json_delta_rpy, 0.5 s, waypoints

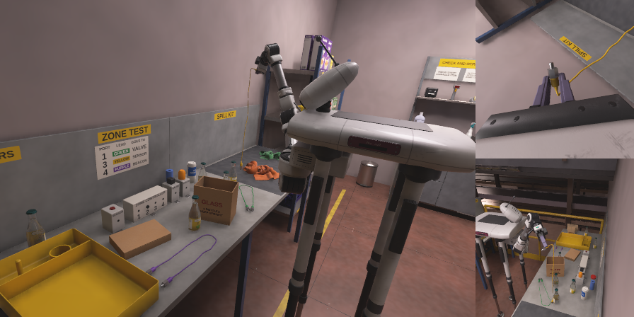R 668 -480 1563, 60 -67 -45, -6 52 -85, 18. Base. Camera -13 1025 1562, 43 -85 -32, -88 -48 9

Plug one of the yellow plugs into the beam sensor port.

{"arm": {"position": {"x": -0.1, "y": 0.0, "z": 0.1}, "rotation": {"roll": 0.0, "pitch": -0.1, "yaw": 0.0}, "grip": 0.00}, "base": {"forward": -0.1, "left": -0.2, "turn_left": 0.0}}
